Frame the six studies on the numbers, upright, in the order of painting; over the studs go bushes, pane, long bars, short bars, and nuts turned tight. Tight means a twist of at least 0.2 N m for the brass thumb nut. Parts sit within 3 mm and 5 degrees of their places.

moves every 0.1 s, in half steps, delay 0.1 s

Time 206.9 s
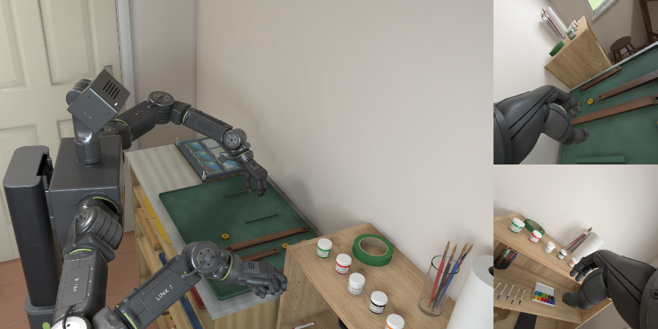C531 R527707460542591505590458511029t513519605i520560605m505560605r492534555l482532550e432698408 L525750610505600494431508572029t513482605i520440605m505440605r492466556l482467550e443693652

L557636423510554506500
L535612449507536503500
L514578473
L502540490
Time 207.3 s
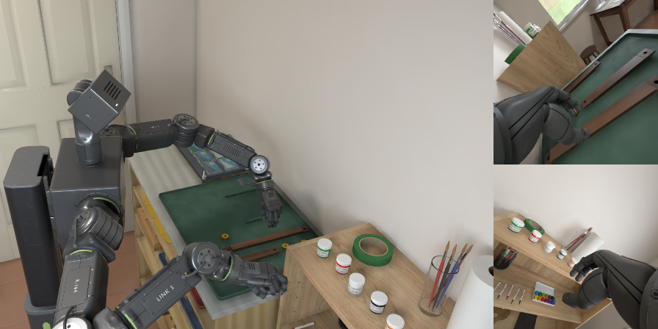C531 R527707460541591505590458510029t513519605i520560605m505560605r492534555l482532550e432698408 L534768599500600499453501588029t512482605i520440606m505439605r492466556l482467550e457703639

L499518497
Le505498493
hold
hold
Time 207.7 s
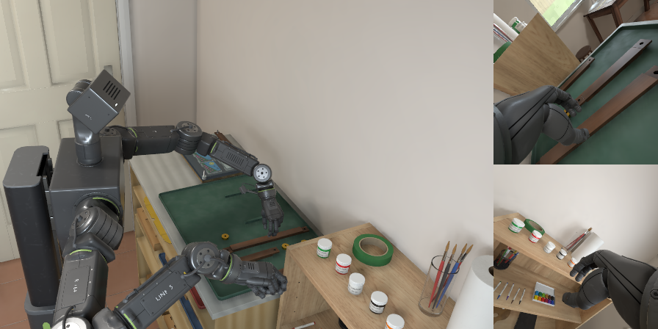C531 R527707460542591505590458511029t513519605i520560605m505560605r492534555l482532550e432698408 L535773598500600500456500590029t512482605i520440606m505439605r492466556l482467550e459707636

hold
hold
L497506501
L497516501
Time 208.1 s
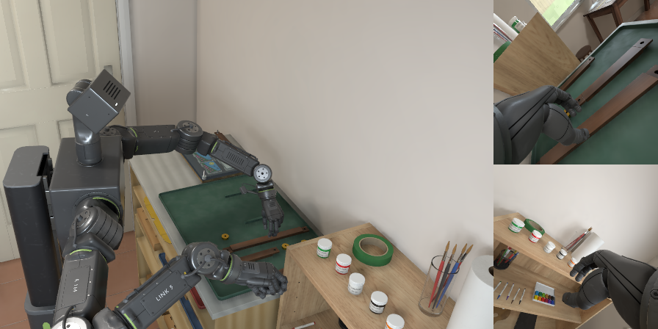C531 R527707460542591505590458511029t513519605i520560605m505560605r492534555l482532550e432698408 L535773597500600500456500590029t512482605i520440606m505439605r492466556l482467550e459706636

L499530502
L499538502
L497540501
L496534500
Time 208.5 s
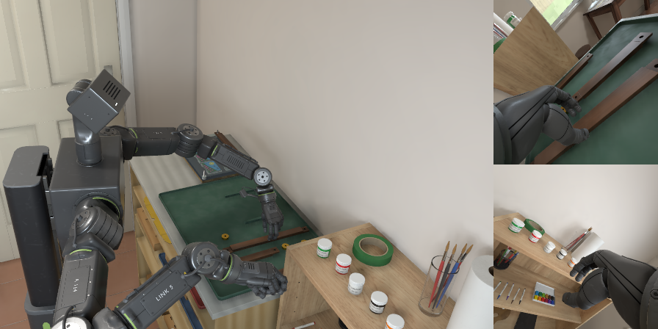C531 R527707460542591505590458511029t513519605i520560605m505560605r492534555l482532550e432698408 L535779598500600500456500590029t512482605i520440606m505439605r492466556l482467550e459709634

L497522501
hold
hold
L497500501
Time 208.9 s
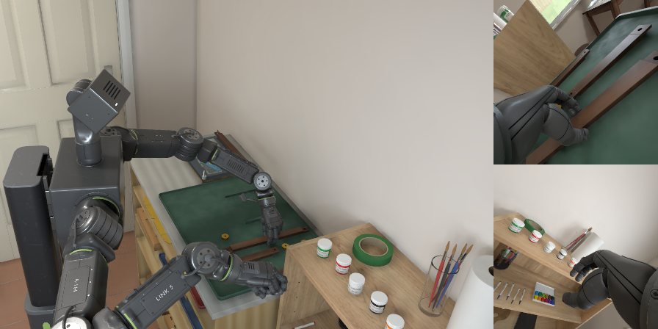C531 R527707460542591505590458511029t513519605i520560605m505560605r492534555l482532550e432698408 L535782598500600500456500590029t512482605i520440606m505439605r492466556l482467550e460711633

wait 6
Lt500494500i500506500m500505500
hold
Lt500494500i500506500m500505500
Lt500498499i500502499m500501499
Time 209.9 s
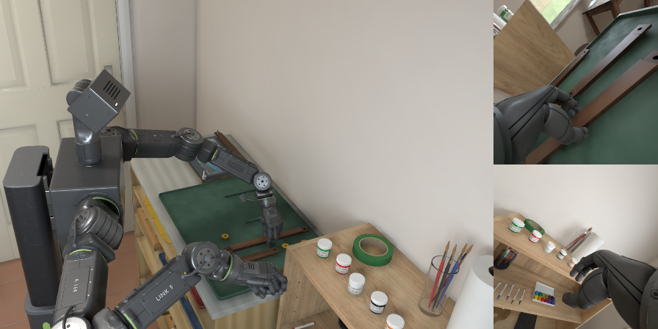C531 R527707460542591505590458511029t513519605i520560605m505560605r492534555l482532550e432698408 L535782598500600500456500590023t512479605i520443606m505443606r492466556l482467550e460711633

Lt501493498i500504499m500502499r500500499
Lt501488496i499505498m500504498r500500497l500500498
L497498501t501486496i499506498m500505498
Lt501487497i499507498
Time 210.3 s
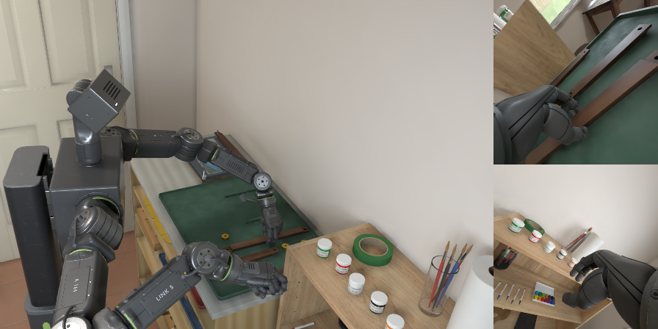C531 R527707460542591505590458511029t513519605i520560605m505560605r492534555l482532550e432698408 L535782598500600500456500590022t513478604i520443605m506443605r492466553l482467548e460711633

L497494501t501488497m499506498r500500498l501500498
L497488501r500500498
L497470503r500500498l501500498
L493448506500498500500
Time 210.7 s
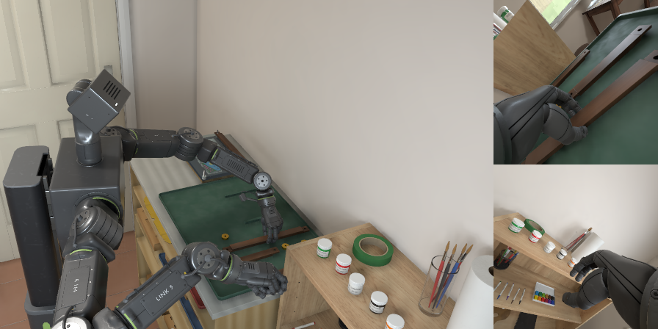C531 R527707460542591505590458511029t513519605i520560605m505560605r492534555l482532550e432698408 L535780598500600500456500590022t513478604i520444605m505443605r492466551l483467546e459711633

L483442521500492500500r500500498l500500498e481460538
L467456547500482500500e461462556
L447476582500470500500e437466574
L427490613499460502500r499499498l500499499e409472587
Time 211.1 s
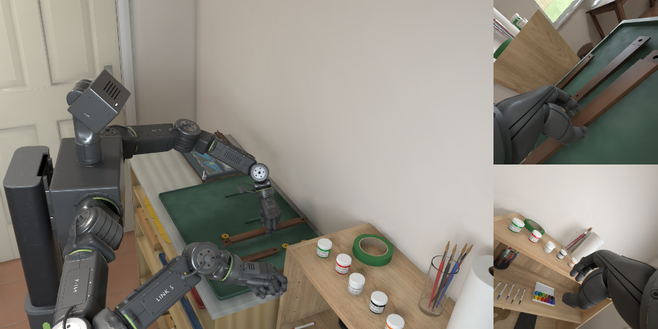C531 R527707459542591505590458511029t513519605i520560605m505560605r492534555l482532550e432698408 L532773603500600501449500586022t512478604i520444605m505443605r492466549l482467545e454704641

L412498635499452502500e390472591
L404498645500448500500e375472587
L401492651500446500500e373472575
L400480650500446500500r500499499l500499499e371472564
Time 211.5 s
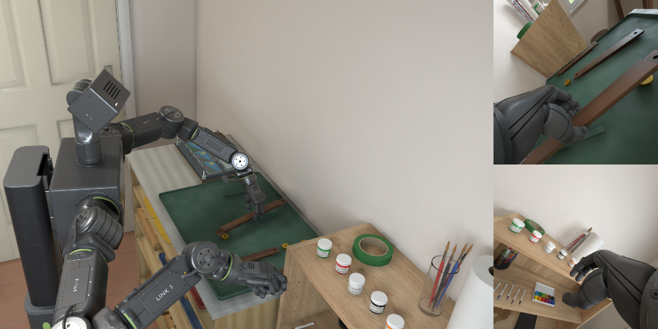C531 R527707460542591505590458511029t513519605i520560605m505560605r492534555l482532550e432698408 L518773625500600501428500570021t512478604i520444605m505443605r491466548l482466544e435700656

L402462649500446500500e364466553
L402442649500446500500e364464542
L402440649500446500500e366468530
L402454649499446502500
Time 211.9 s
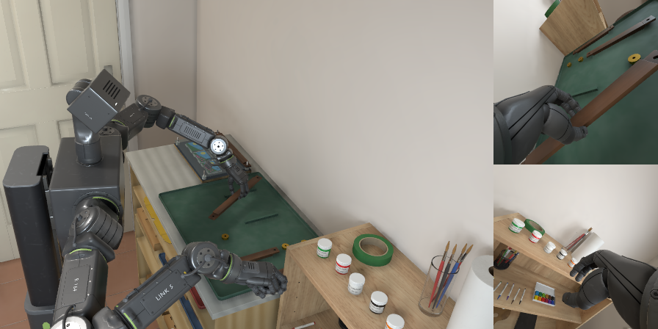C531 R527707460542591505590458511029t513519605i520560605m505560605r492534555l482532550e432698408 L502766649501600501411500545021t513478604i520444605m505443605r492465547l482465543e414695663

L402476649499446502500
L402490649499446502500
L401498651500446500500
L401498651500446500500
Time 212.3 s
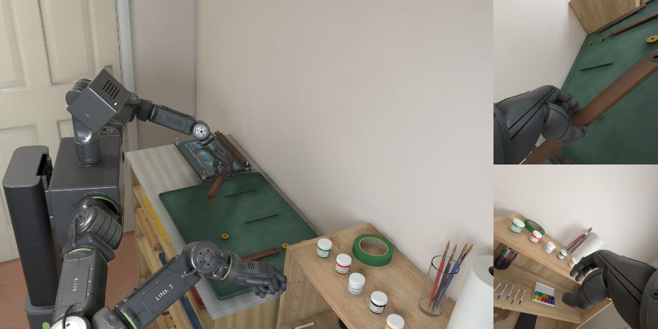C531 R527707460542591505590458511029t513519605i520560605m505560605r492534555l482532550e432697408 L487763672500600500402500517021t513478604i520444605m505443605r492465547l482465543e397693664

L401498651500446500500
L402498649502446501500
L402498649502444501500
L402498649502444501500
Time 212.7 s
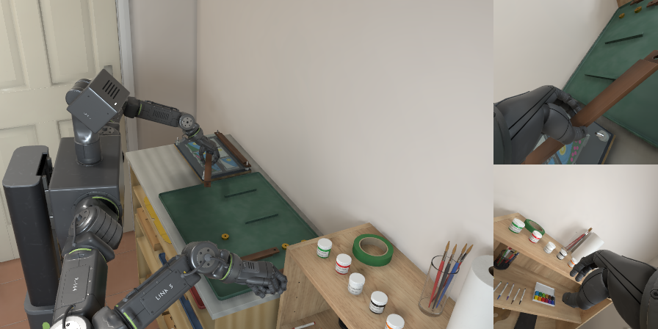C531 R527707460542591505590458511029t513519605i520560605m505560605r492534555l482532550e432697408 L472763696500600499401500488021t512478604i520444605m505443605r492465547l482465543e388692663

L404500645502446501500
L409504636502450501500
L427512613502460501500
L448522581502470501500
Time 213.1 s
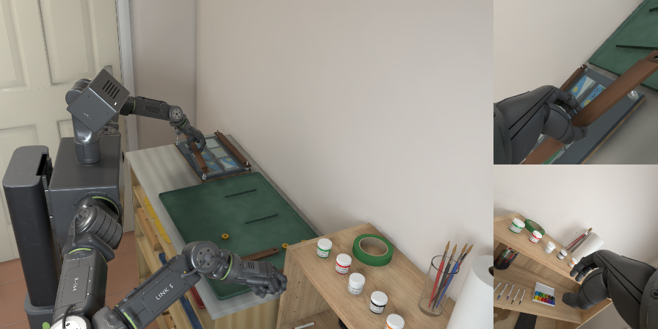C531 R527707460542591505590458511029t513519605i520560605m505560605r492534555l482532550e432697408 L459763716500600499407500463021t512478604i520444605m505443605r492465547l482465543e386692663

L469526548
hold
hold
hold
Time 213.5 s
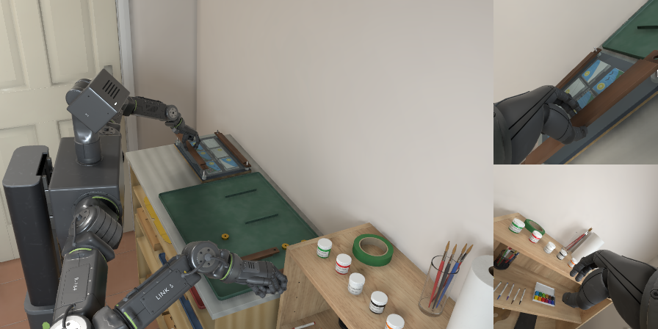C531 R527707460542591505590458511029t513519605i520560605m505560605r492534555l482532550e432697408 L454767724500600500411500454021t513478604i520444605m505443605r492465547l482465543e389693663

hold
hold
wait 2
L500498496
L500498494
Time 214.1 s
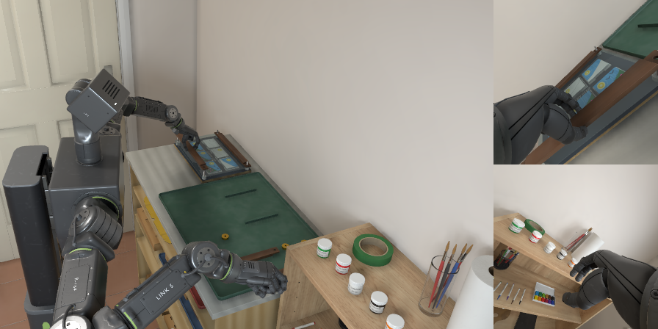C531 R527707460542591505590458511029t513519605i520560605m505560605r492534555l482532550e432697408 L454767724500600500411500454021t513478604i520444605m505443605r492465547l482465543e389693663

hold
hold
hold
Lm501505498r500499500l501501501
hold
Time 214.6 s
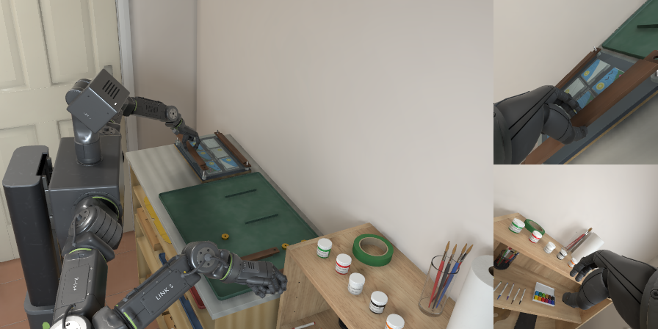C531 R527707460542591505590458511029t513519605i520560605m505560605r492534555l482532550e432697408 L454767724500600500411500454021t513478604i520444605m505443605r492465547l482465543e389693663

L498498499
Ll501501501
hold
hold
hold
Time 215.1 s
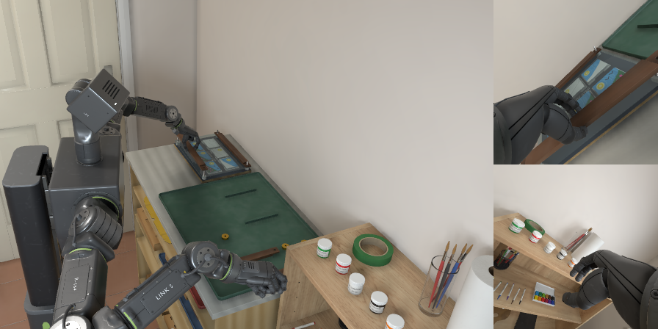C531 R527707460542591505590458511029t513519605i520560605m505560605r492534555l482532550e432697408 L454767724500600500411500454021t513478604i520444605m506443605r492464548l483467544e389693663

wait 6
L496504500500496500500
L494512500498494499500
L494518500
L494518498
L496512499
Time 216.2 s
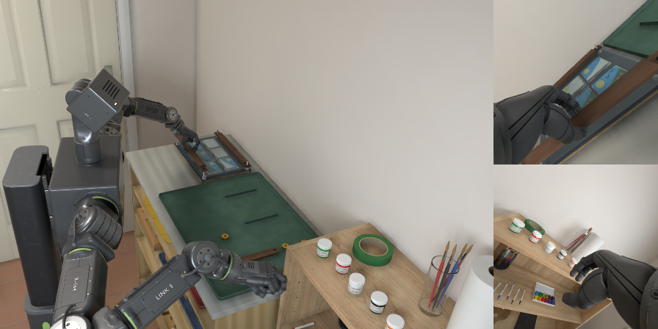C531 R527707460542591505590458511029t513519605i520560605m505560605r492534555l482532550e432697408 L453770724500600499412500452021t513478604i520444605m506443605r492464548l483467544e390693663

hold
hold
hold
hold
L499512497
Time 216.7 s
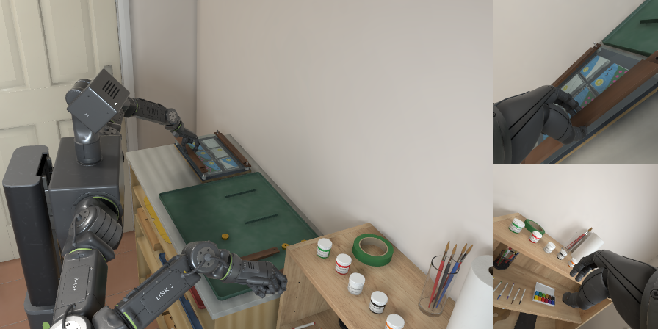C531 R527707460542591505590458511029t513519605i520560605m505560605r492534555l482532550e432697408 L453771724500600499412500452021t513478604i520444605m506443605r492464548l483467544e390693663

L499524497
L496530499
L496524499
hold
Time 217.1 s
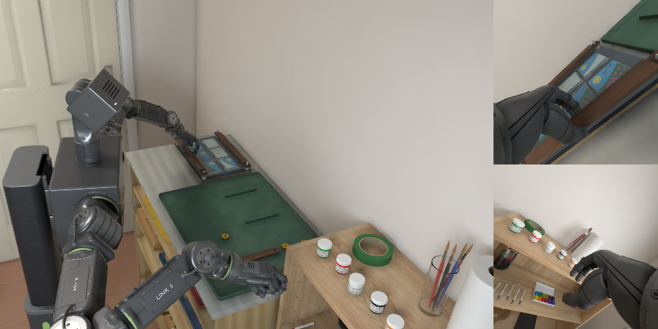C531 R527707460542591505590458511029t513519605i520560605m505560605r492534555l482532550e432697408 L453775724500600499412500452021t513478604i520444605m506443605r492464548l483467544e392695664

L496506499
hold
hold
hold
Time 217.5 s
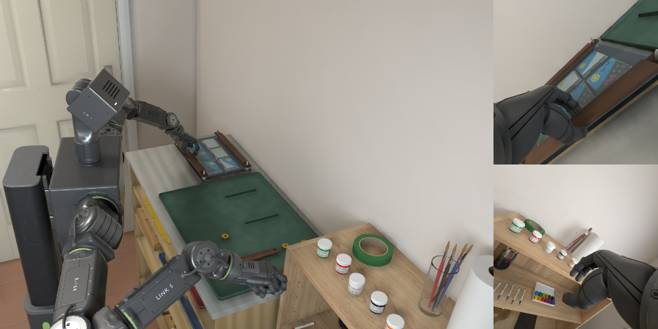C531 R527707460542591505590458511029t513519605i520560605m505560605r492534555l482532550e432697408 L453776724500600499412500452022t513477604i520444605m506443605r492464548l483467544e393695664

hold
Lt500494499i500504499m500503499
Lt499500500i500501500m500501500
Lt500501500i500499500m500499500
Lt500502500i500498500m500498500
Lt500502500i500498500m500498500
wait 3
L499490497
